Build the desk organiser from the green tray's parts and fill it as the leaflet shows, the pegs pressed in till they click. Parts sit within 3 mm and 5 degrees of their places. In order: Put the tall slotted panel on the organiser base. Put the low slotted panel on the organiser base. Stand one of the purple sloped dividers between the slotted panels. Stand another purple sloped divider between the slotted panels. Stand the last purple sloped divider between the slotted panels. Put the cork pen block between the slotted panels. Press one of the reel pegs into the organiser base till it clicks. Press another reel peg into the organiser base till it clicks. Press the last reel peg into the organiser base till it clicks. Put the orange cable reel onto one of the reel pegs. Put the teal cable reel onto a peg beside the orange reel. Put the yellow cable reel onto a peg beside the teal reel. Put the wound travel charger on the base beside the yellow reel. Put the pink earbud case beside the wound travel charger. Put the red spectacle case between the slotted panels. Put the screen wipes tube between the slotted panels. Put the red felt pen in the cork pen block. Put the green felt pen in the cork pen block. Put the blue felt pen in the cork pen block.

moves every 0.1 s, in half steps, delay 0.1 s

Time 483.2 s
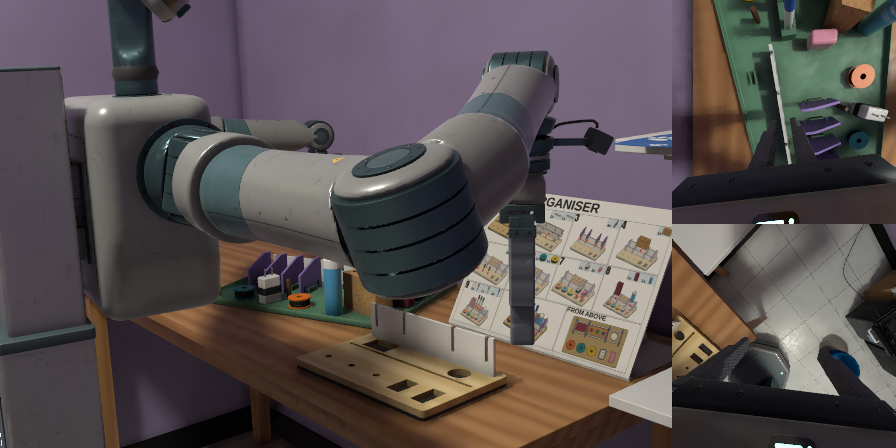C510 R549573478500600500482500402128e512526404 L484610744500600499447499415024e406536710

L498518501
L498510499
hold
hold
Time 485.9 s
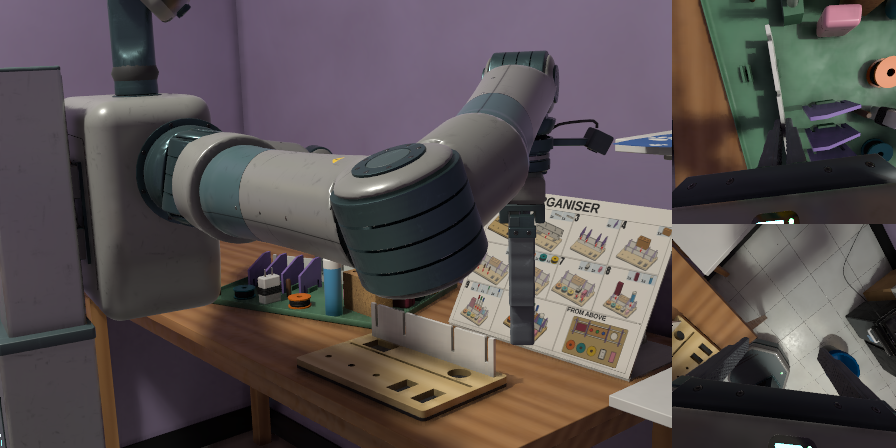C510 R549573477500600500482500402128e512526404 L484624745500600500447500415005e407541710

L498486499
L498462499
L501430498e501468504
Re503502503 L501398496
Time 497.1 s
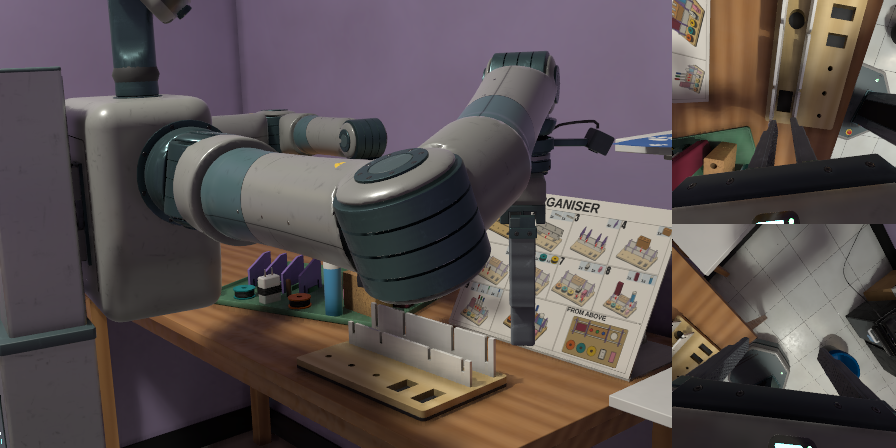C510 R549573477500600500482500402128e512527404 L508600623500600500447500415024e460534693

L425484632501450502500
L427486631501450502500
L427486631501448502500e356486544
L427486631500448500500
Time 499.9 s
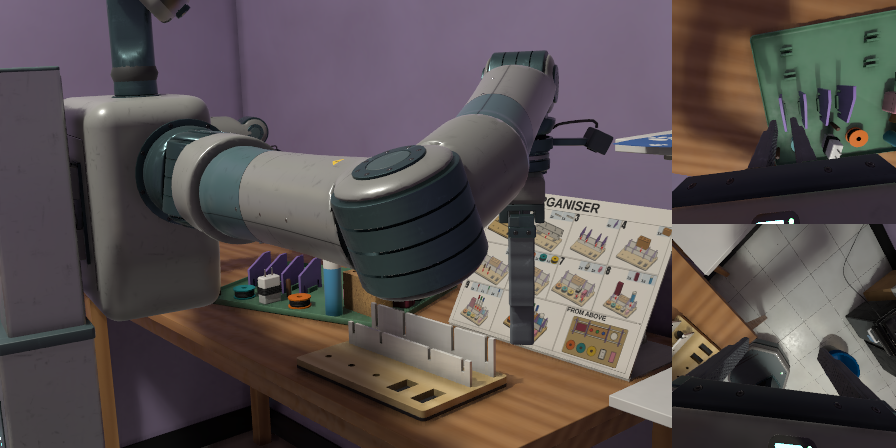C510 R549573478500600500482500402128e512527404 L445606744500600499585500447024e370533705

L498512499
hold
hold
hold
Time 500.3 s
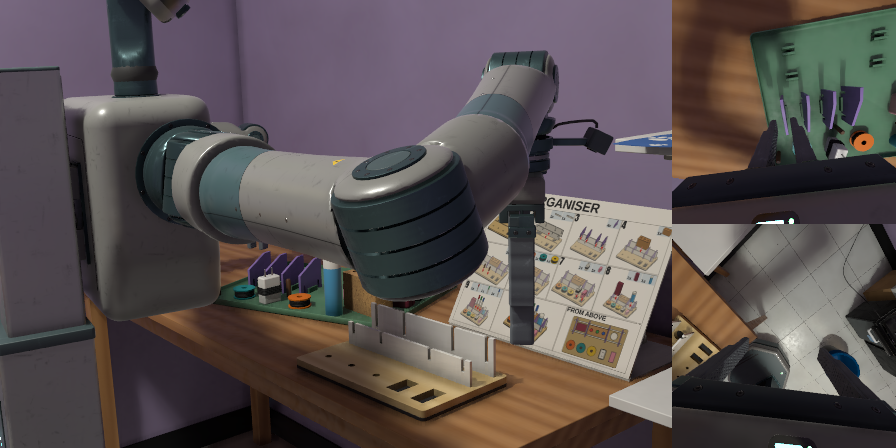C510 R549573478500600500482500402128e512527404 L445609745500600500585500447024e370533705

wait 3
L501498498
hold
hold
L501510498
L499524498
L499544498500498500500
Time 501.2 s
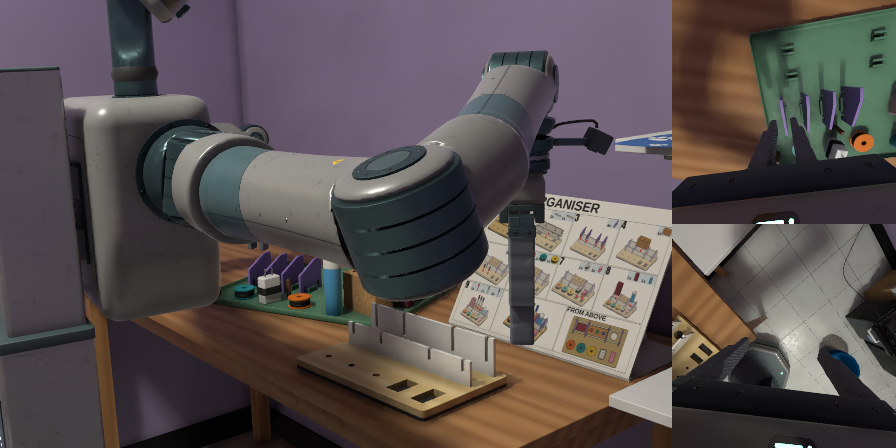C510 R549573478500600500482500402128e512527404 L445610744500600500585500447024e370533705

L499558498
L501558498
L499550498
L501532498
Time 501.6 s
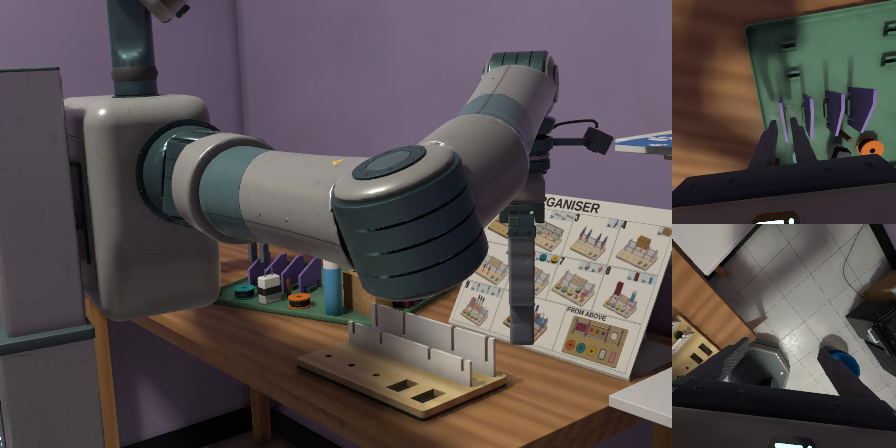C510 R549573478500600500482500402128e512527404 L445618744500600500585500448024e371535705

L499516498
hold
hold
L498498499
hold
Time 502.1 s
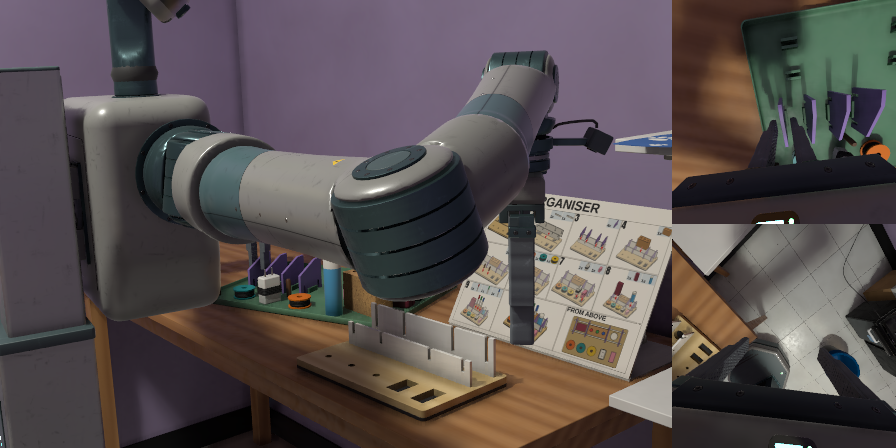C510 R549573478500600500482500402128e512527404 L445621744500600500585500448024e371536706

L498498499500500500476
hold
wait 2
L501494498
L501474498
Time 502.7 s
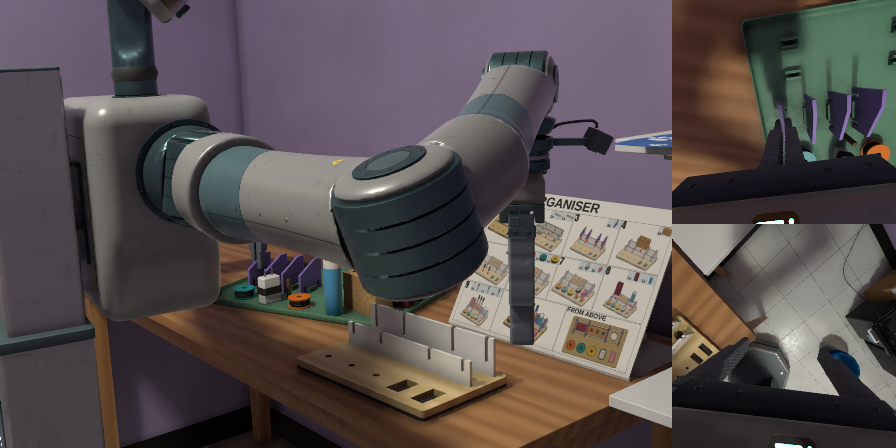C510 R549573478500600500482500402128e512527404 L445621744500600500585500448005e371536706

L501448496
L506414487
L512390474501502498500
Re502502501 L524382453500504500500e496474499
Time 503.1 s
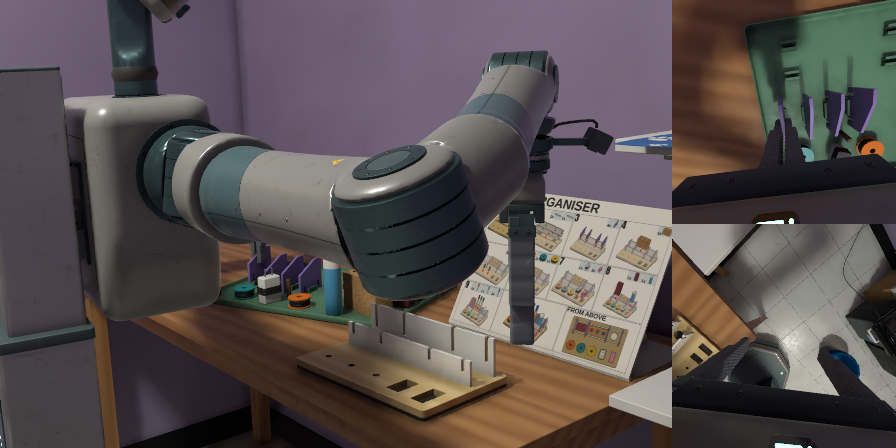C510 R549573478500600500482500402128e512527404 L445616744500600500585500447005e370535705

L534384431500504500500
L547398407500506500500
L554412393499508502500
L561430382498508501500
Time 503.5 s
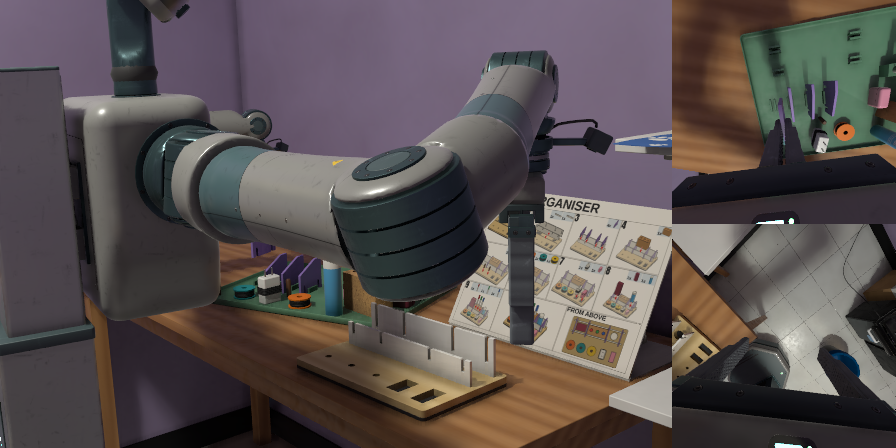C510 R549573478501600500482500402128e512527404 L450599735500600501584500446005e370531705

L563442374498510501500
L566454369498510499500
Re502502501 L568462365498510499500e560490515
L570472364498510499500e570486516
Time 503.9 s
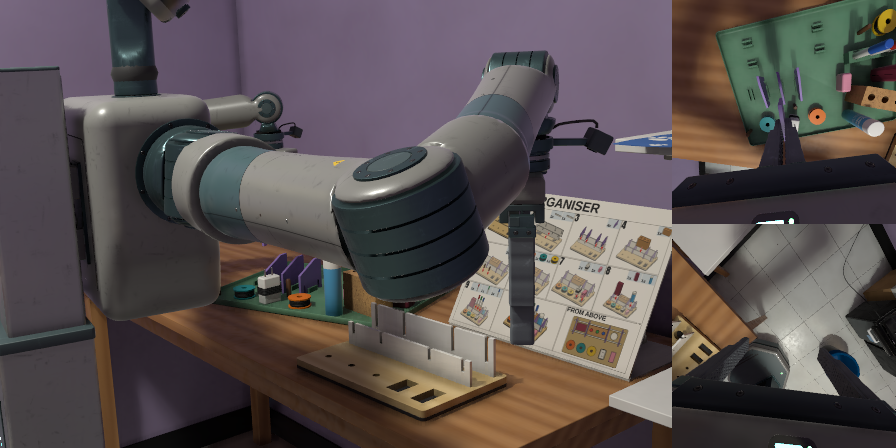C510 R549573478500600500482500402128e512527404 L459589717500600501581501442005e375530707

L570478364498510499500e582490517
L570484364498512499500e591490516
L570486364498512499500
L570490364498512499500
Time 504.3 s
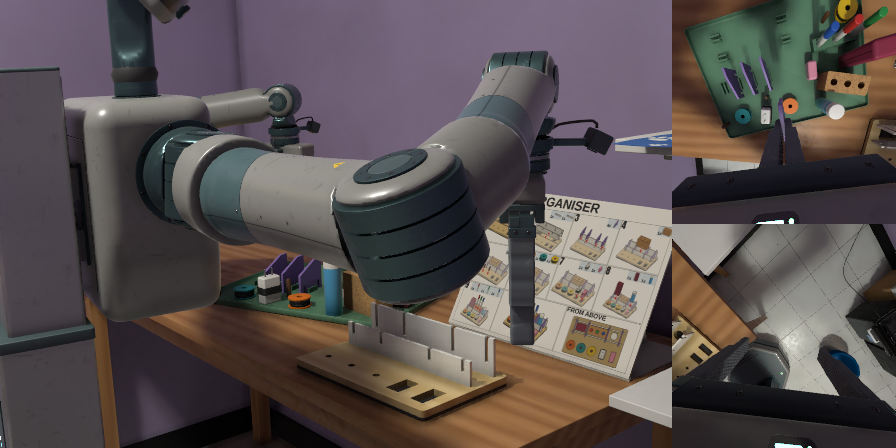C510 R549573477500600500482500402128e512528404 L470585697500600501578501438005e386528709

L570492364498512499500
L570496364498512499500
L569498362498512499500e637490495
L569500362498512499500e640492490
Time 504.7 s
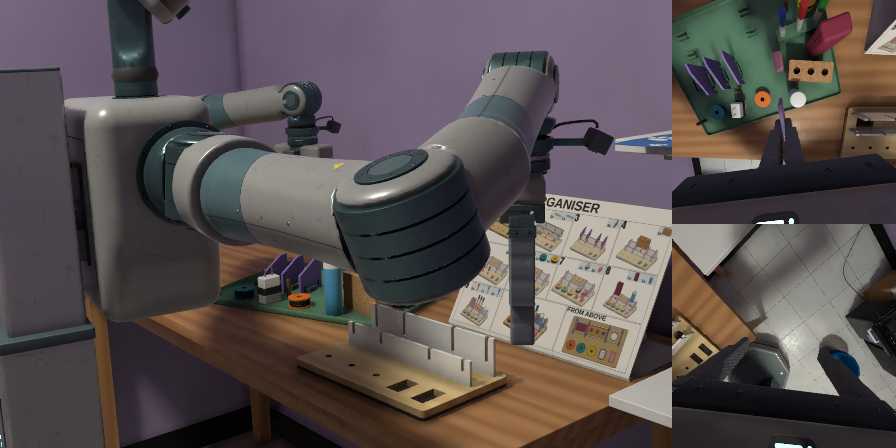C510 R549573477500600500482500402128e512528404 L480584676500600501574501433005e403527710

L568502363498512499500e645488481
L568506363498512499500
L568510365498510499500
L566514369498510499500
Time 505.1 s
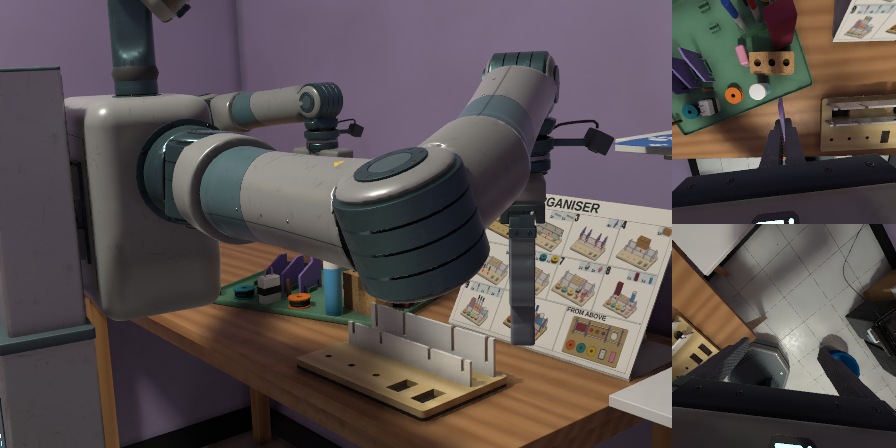C510 R549573477500600500482500402128e512527404 L491584655500600500570501428005e425526708

L562518376498508499500
L557524389498508499500
L549530402
L540536420501506498500
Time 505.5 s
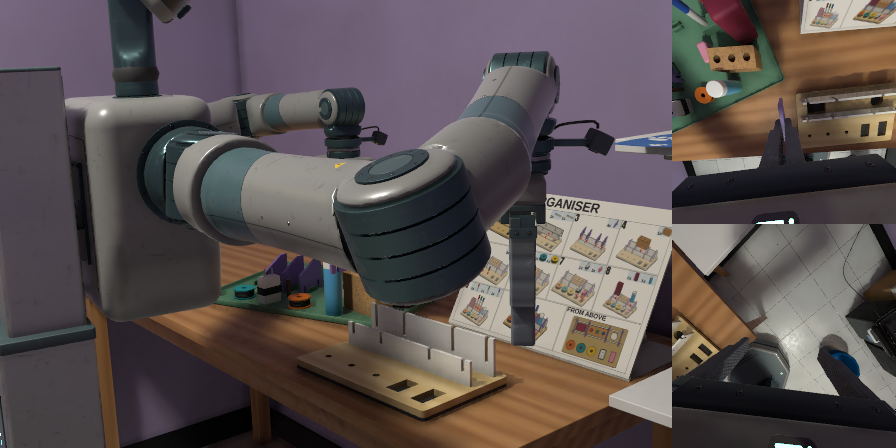C510 R549573477500600500482500402128e512527404 L501587636499600500566501425005e447526701

L531540436
L521544456
L513548470
L504542485
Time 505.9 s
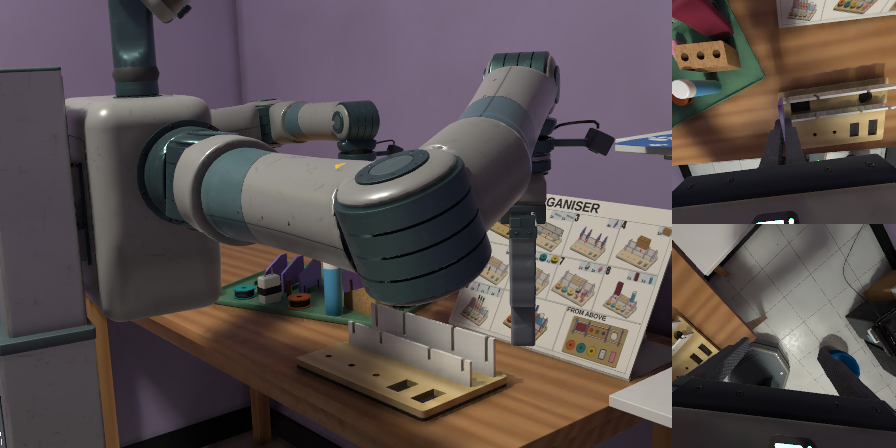C510 R549573477500600500482500402128e512527404 L506593625500600501564501424005e459530694

L502532492e507514496
L499520498
L498512499
hold
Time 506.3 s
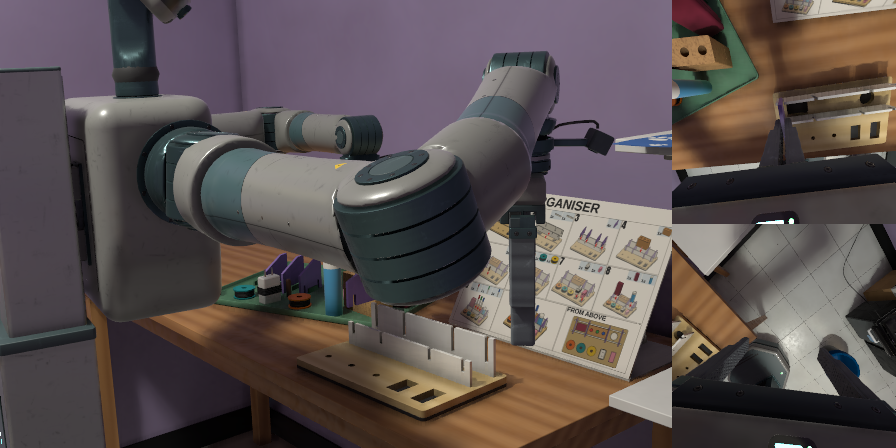C510 R549573477500600500482500402128e512528404 L507599623500600500564500423005e461533693

hold
hold
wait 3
L497500503
hold
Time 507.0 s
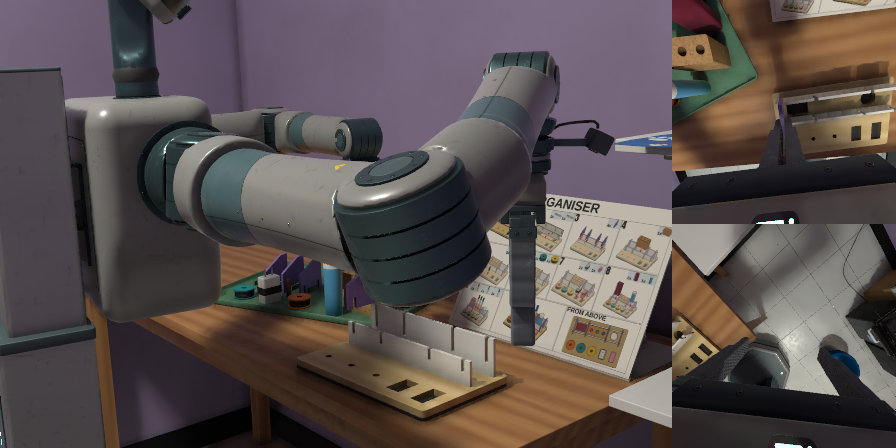C510 R549573477500600500482500402128e512528404 L507600623500600500564500423005e461533693

hold
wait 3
L496500499
L496504499
L496508499
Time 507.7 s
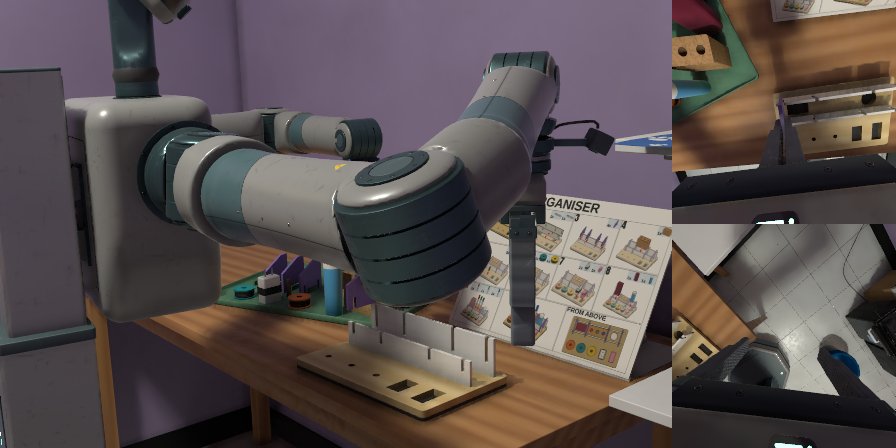C510 R549573477500600500482500402128e512528404 L507600623500600501564500423005e460533694

L498512499
L498514501
L498514501
L498514501
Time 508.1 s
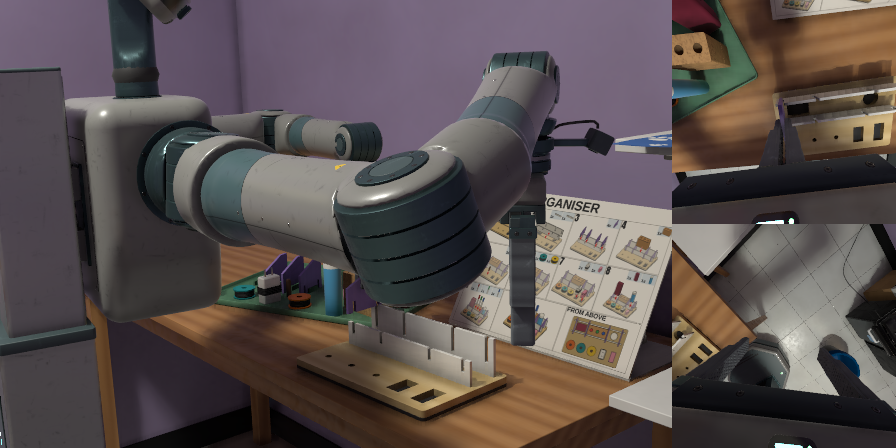C510 R549573477500600500482500402128e512528404 L507602623500600500564500423005e460535693

L498514501
L498514499
L498516499
L498516499
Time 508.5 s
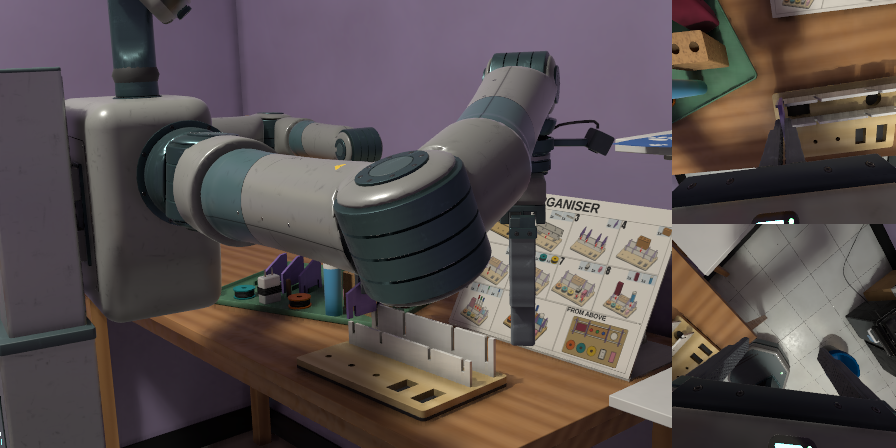C510 R549573477500600500482500402128e512528404 L507604623500600501564500423005e460536693

L498516501
L498514501
L498514501
L498514501
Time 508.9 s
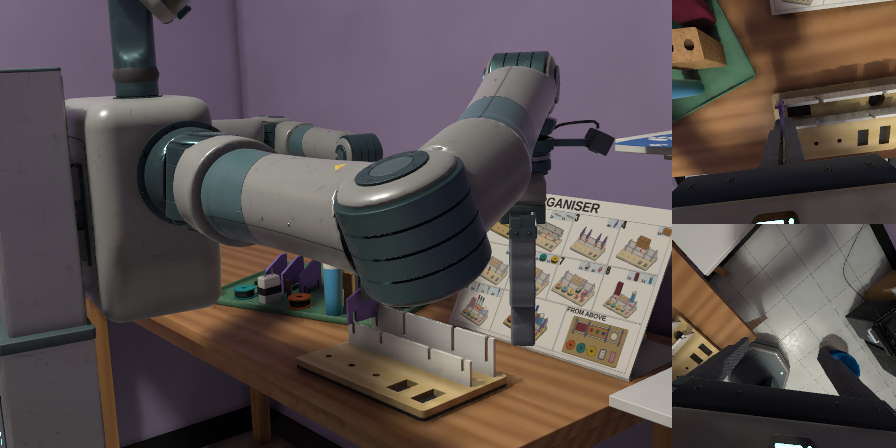C510 R549573477500600500482500402128e512528404 L507607623500600500564500423005e460538693

L498516501
L498516501
L498516501
L498514501
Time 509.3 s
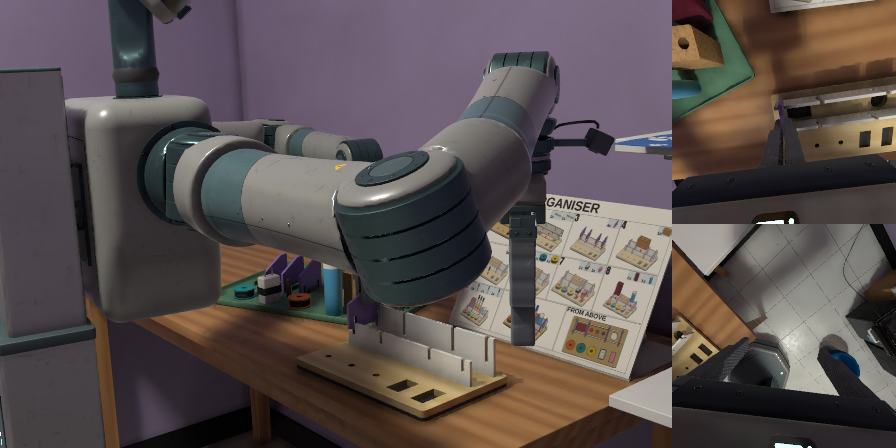C510 R549573477500600500482500402128e512528404 L507609623500600500564500423005e460539693

L498514501
L498514501
L498516501
L498516501
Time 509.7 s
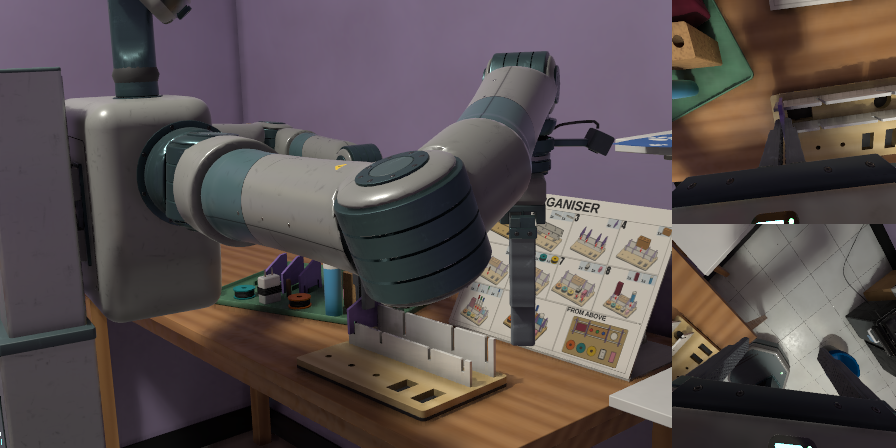C510 R549573477500600500482500402128e512528404 L507612623500600500564500423005e460541693

L498516501
L498514501
L496514501
L496514501
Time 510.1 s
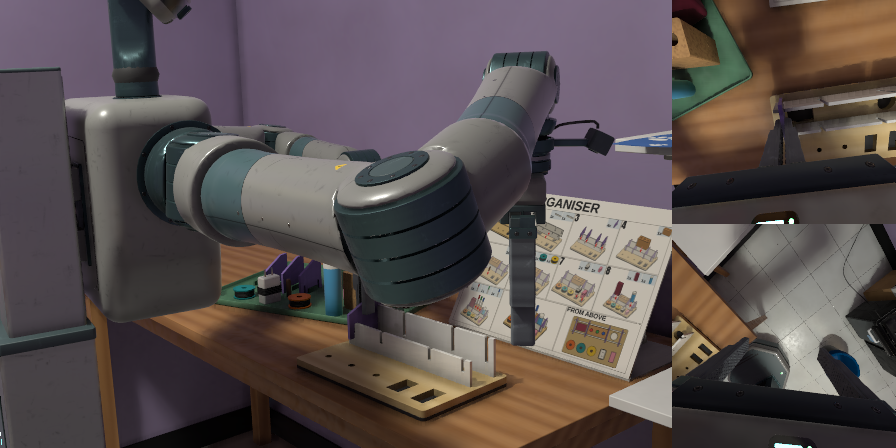C510 R549573477500600500482500402128e512528404 L507614623500600500564500423005e460543693

L496516501
L498516501
L497512503
L497508503
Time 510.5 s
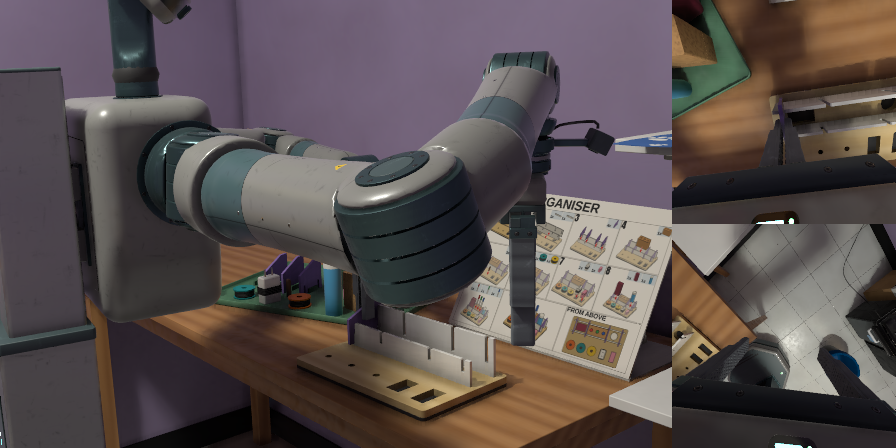C510 R549573477500600500482500402128e512528404 L507617623500600500564500423005e460544693

hold
hold
hold
L498498501
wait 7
L498498501500500500519
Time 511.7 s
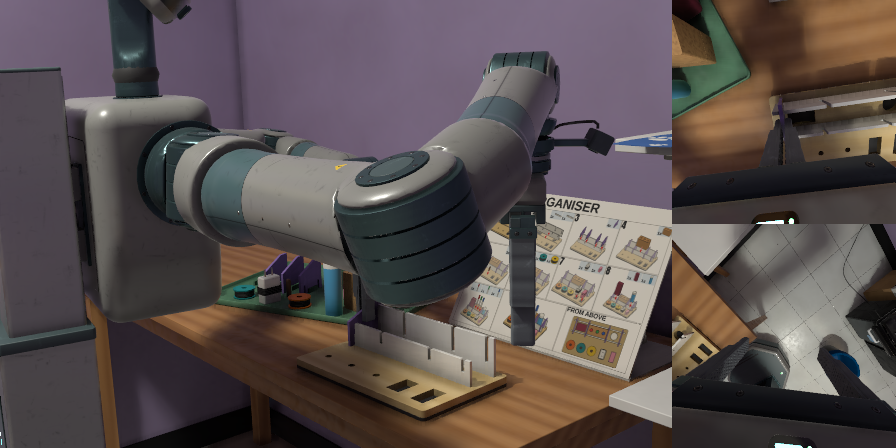C510 R549573477500600500482500402128e512528404 L507617623500600500564500423005e460545693

hold
hold
hold
L498494499
L498474501
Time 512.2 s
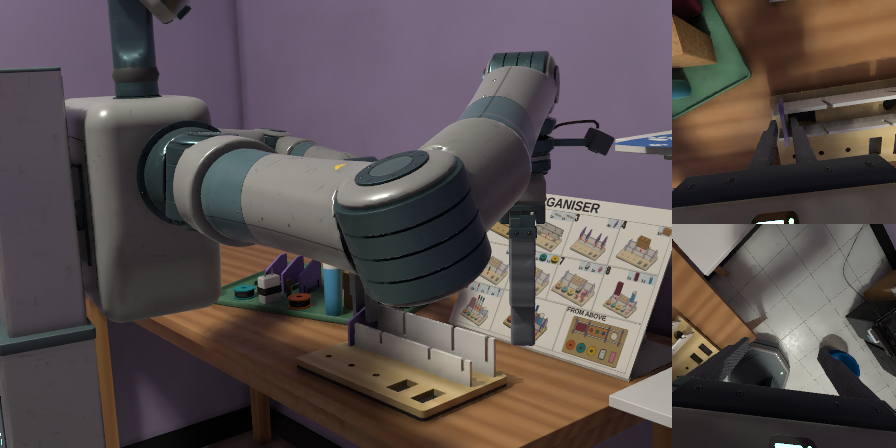C510 R549573477500600500482500402128e512528404 L507617623500600500564500423024e460545693

L495448505
L491414516
L484394529500498500500
L476390549500496500500
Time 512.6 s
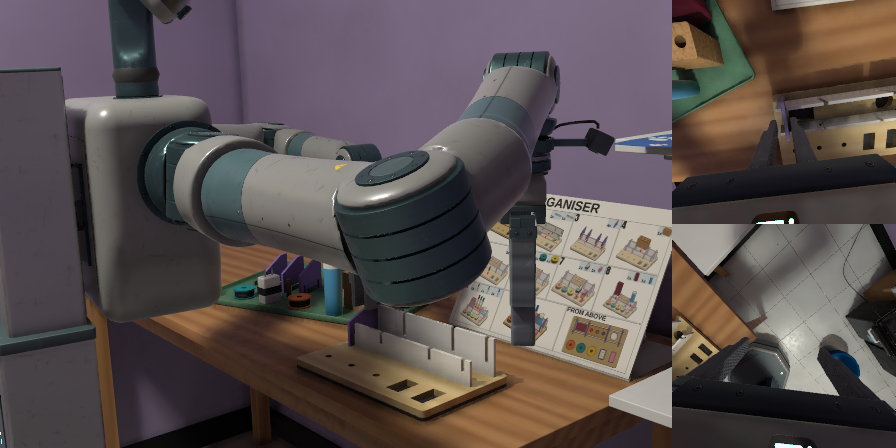C510 R549573477500600500482500402128e512528404 L507610624500600500564500423024e459541694

L464402569500496500500
L452424595500494500500
L443450613500492500500
L437472627500490500500e365480549
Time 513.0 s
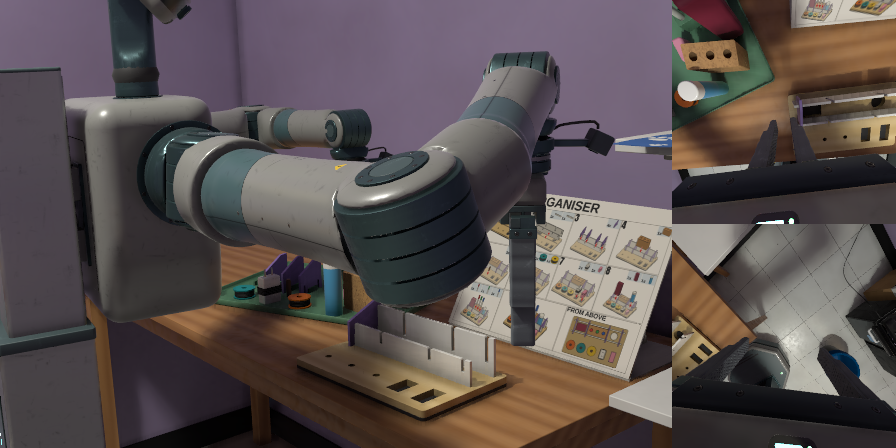C510 R549573477500600500482500402128e512528404 L502595635501600500566500425024e450532699

L434490635502490501500
L434498637502488501500
L431504638502488501500
L431504638500488500500
